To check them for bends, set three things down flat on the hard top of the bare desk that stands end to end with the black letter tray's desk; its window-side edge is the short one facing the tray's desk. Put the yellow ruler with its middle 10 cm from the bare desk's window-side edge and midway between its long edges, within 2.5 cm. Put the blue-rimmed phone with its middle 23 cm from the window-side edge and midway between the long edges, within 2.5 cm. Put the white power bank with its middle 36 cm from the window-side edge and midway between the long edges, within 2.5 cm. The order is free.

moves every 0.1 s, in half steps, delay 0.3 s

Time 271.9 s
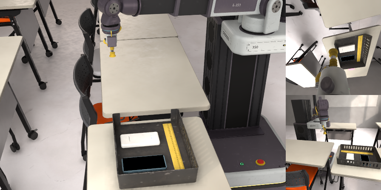C531 R473668591500600500599500510040e494624604

hold
R503504492
R506508483
R513518464
R519528443
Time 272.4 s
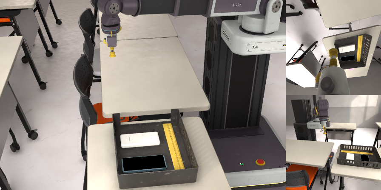C531 R473668591500600500599500510040e494624604

R526538422
R532542407
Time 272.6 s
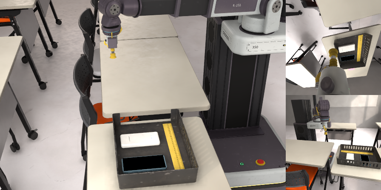C531 R474670588500600500599500510040e495625601

R535546402
R535550398
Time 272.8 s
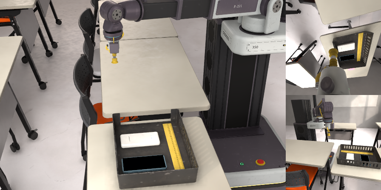C531 R477673580500600500599500510040e497628594

R534548400
R534548400
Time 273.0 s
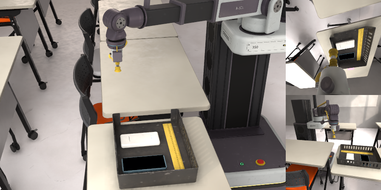C531 R480678570500600500599500510040e500632585

R536548400
R535550398
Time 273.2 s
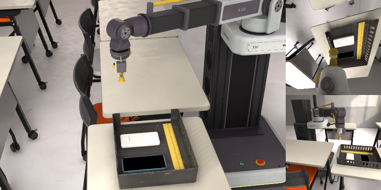C531 R483683560500600500599500510040e503637576

R534550400
R534548400
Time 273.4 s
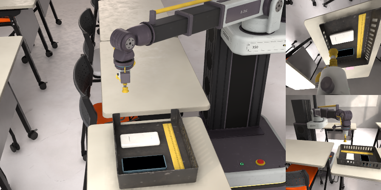C531 R487688550500600500599500510040e505641567

R535552402
R533558403
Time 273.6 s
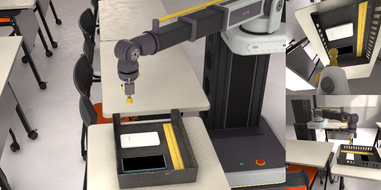C531 R490693540500600500599500510040e508645557

R528566417
R522570434
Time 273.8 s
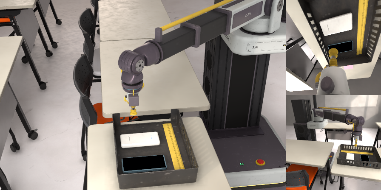C531 R494698530500600500599500510040e511650548

R516568455
R510562474
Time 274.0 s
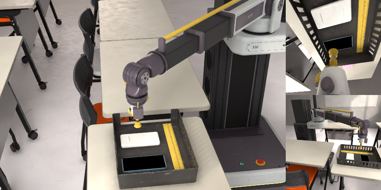C531 R496703523500600500599500510040e512653544

R504546489
R501532496
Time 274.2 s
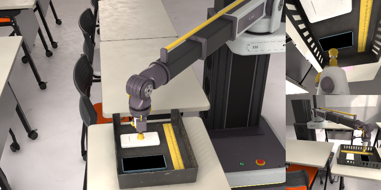C531 R499712516500600500599500510040e514662535

R501518498
hold
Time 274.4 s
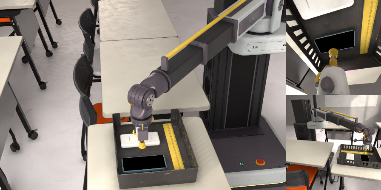C531 R499717514500600500599500510040e514667534

hold
hold
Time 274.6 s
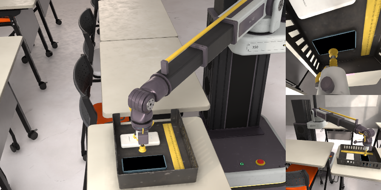C531 R499719514500600500599500510040e514668534

R501510498
R504524495
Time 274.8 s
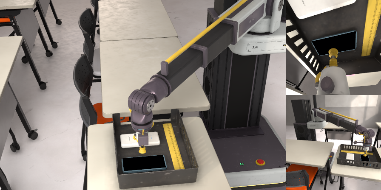C531 R499719514500600500599500510040e514669534

R505538493
R503542492
R502540494
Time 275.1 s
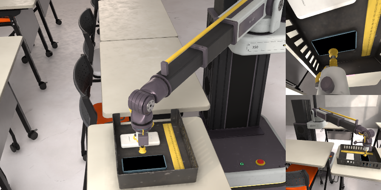C531 R499721514500600500599500510040e515671533

R501534496
R501524498
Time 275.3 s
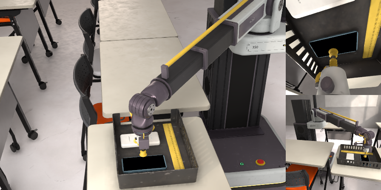C531 R500725513500600500599500510040e515674532

R501514498
R500508500
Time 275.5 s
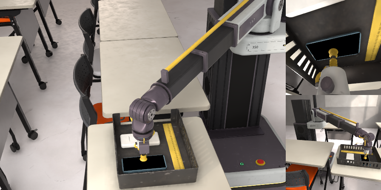C531 R500729512500600500599500510040e515678532

hold
R500502500500500500460
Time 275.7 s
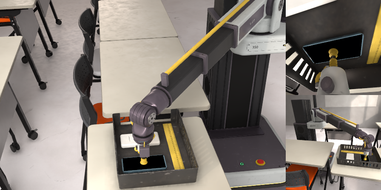C531 R500731512500600500599500510040e515679532

hold
hold
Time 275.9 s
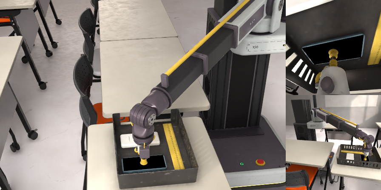C531 R500731512500600500599500510040e515679532

hold
hold
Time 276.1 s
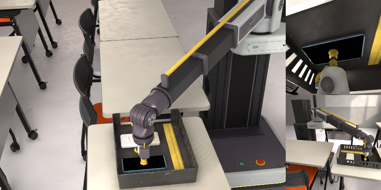C531 R500731512500600500599500510040e515679532

hold
hold
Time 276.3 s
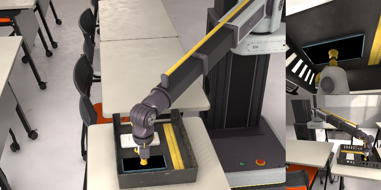C531 R500731512500600500599500510000e515679532

hold
R500488500
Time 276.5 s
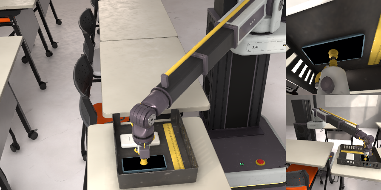C531 R500731512500600500599500510000e515679532

R500472500
R500444500
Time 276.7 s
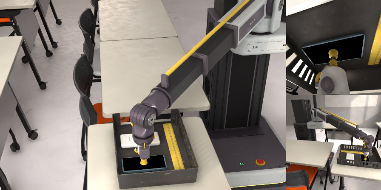C531 R500731512500600500599500510000e515679532

R501420503
R501412509
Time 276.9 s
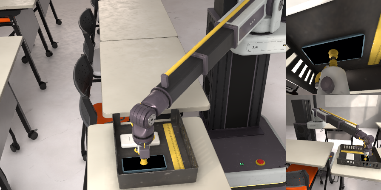C531 R500730512500600500599500510000e515677532

R501416520
R502434548
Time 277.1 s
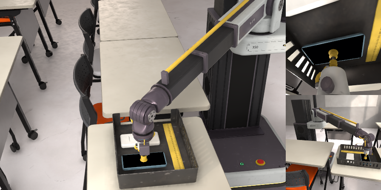C531 R500724512500600500599500510000e515671532

R505450574
R508472601
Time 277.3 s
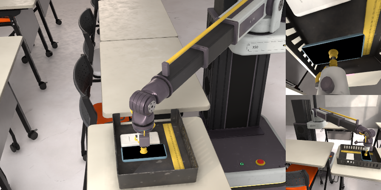C531 R500715513500600500599500510000e515663534

R508486613
R507494622
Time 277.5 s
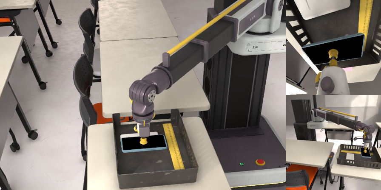C531 R500709519500600500599500510000e516659541

R507498622
R508500620
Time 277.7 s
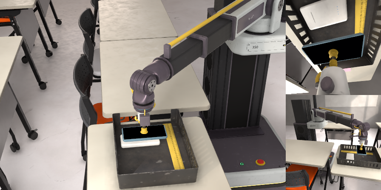C531 R501707529500600500599500510000e518657551

R509500622
R509498622
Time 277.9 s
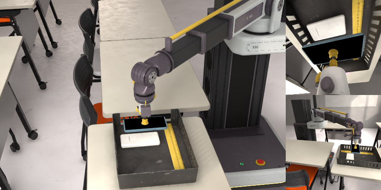C531 R502706541500600500599500510000e519657563

R508498620
R508498620
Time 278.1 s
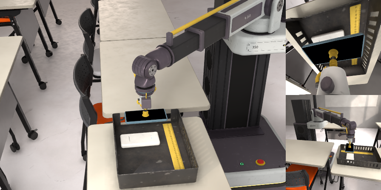C531 R503707554500600500599500510000e521657575

R507498622
R508498620
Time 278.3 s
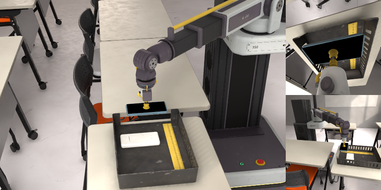C531 R504706566500600500599500510000e522657586

R507500622
R508500620
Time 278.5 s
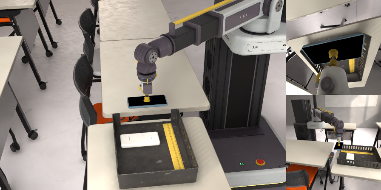C531 R505706578500600500599500510000e524657597

R508500620
R508502620
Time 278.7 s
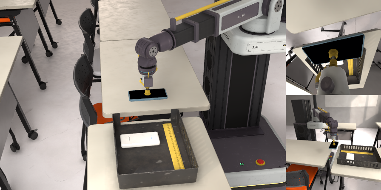C531 R505706591500600500599500510000e526657608

R510506620
R510512620
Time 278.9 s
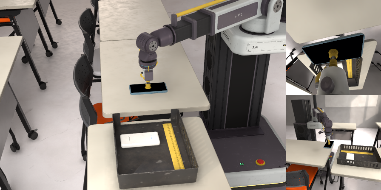C531 R506707603500600500599500510000e527657619

R508518620
R507526615
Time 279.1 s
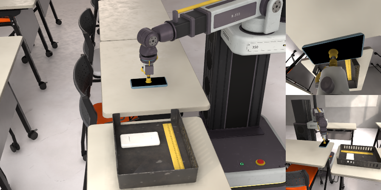C531 R507707615500600500599500510000e529657630

R507536609
R506548594
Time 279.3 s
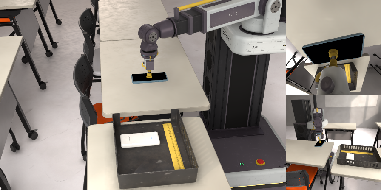C531 R508708627500600500599500510000e531659640

R506558579
R504562555
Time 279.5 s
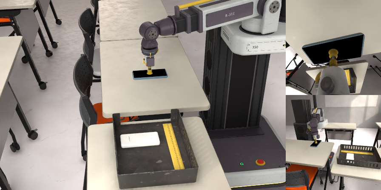C531 R508711636500600500599500510000e531660645

R502560535
R500554517
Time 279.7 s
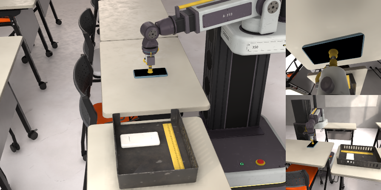C531 R509717648500600500599500510000e533666657

R502544507
R502532501
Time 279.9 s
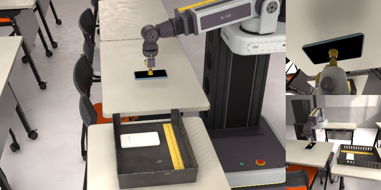C531 R509723653500600500599500510000e533671660

R500520500500500500530
R500510500
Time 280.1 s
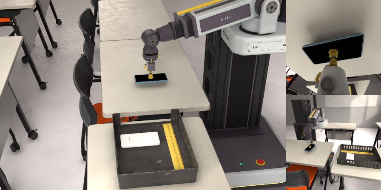C531 R509729654500600500599500510000e533675660

hold
hold
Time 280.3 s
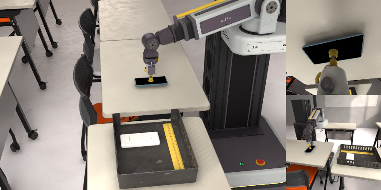C531 R510732654500600500599500510000e533677660

hold
hold
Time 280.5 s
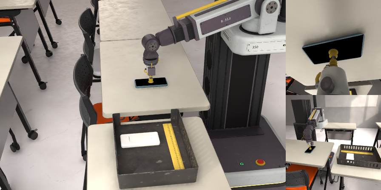C531 R510732654500600500599500510040e533678660

R500488500
R501474498
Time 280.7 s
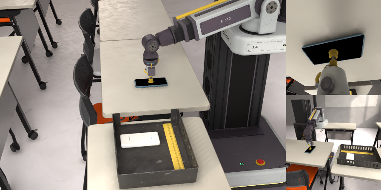C531 R510732654500600500599500510040e533678660

R502454490
R503440475
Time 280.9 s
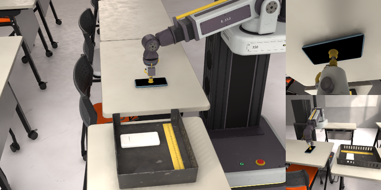C531 R510732654500600500599500510040e533677660

R506434449
R510438425
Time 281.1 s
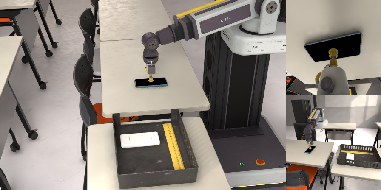C531 R510727654500600500599500510040e533674660

R513450405
R514462397
